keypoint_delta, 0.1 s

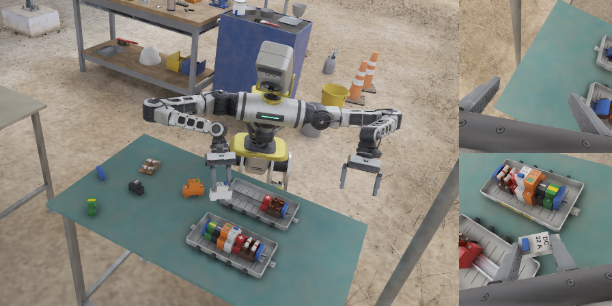R 86 950 1135, 16 77 -62, -97 -1 -25, 44. L 587 881 1096, -13 77 -63, -98 0 20, 110. Base. Camera 1067, 7 58 81, 99 -12 0

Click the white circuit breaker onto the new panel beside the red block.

R520500506512500515537501503 L500500500 B500500500
